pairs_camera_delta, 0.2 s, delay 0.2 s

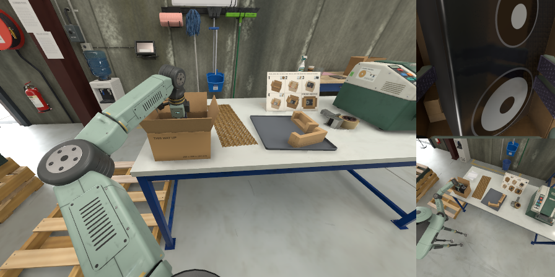R -126 -56 668, -1 64 77, -7 -76 64, 120. Base. Head -12 35. Camera 458, 0 -82 -57

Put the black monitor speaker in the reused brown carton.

position x=+0 y=-6 z=-7 rotation rx=-0.4 ry=+0.0 rz=+0.0 grip=-1 | base forward=+0 left=+0 turn_left=+0.0 | head pan=-0.1 tilt=+0.0
